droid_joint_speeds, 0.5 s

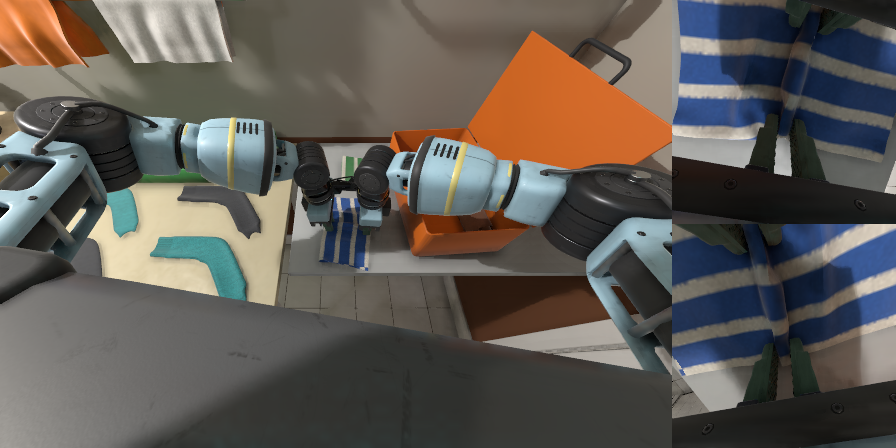R joints 106 11 -101 82 81 -77 -21, 505 -19 795, 1 -2 -100, 100 7 1, 14. L joints 111 26 -109 94 87 -60 -18, 500 81 795, 2 -16 -99, -100 -6 -1, 15. Torso joints 414. Base. Head 9 57. Camera 177 11 1307, 53 9 -84, 16 -99 0

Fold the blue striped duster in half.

[0.00, 0.00, 0.00, 0.00, 0.00, -0.01, 0.00, 0.91, 0.00, 0.01, 0.00, 0.01, -0.01, 0.01, 0.00, 0.91, 0.000, 0.000, 0.000, 0.000, 0.00, 0.00]
